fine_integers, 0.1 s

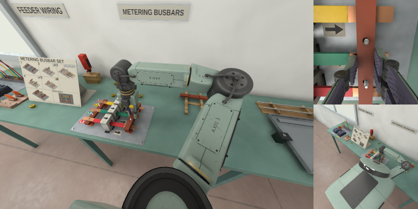R 570 221 65, 0 0 -100, 1 -100 0, 24. Base. Head 12 45. Camera 236 17 502, 69 15 -71, 21 -98 0
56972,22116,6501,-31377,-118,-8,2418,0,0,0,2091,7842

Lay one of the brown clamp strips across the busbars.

56974,22109,6495,-31379,-114,-8,3539,-3,1,0,2089,7841
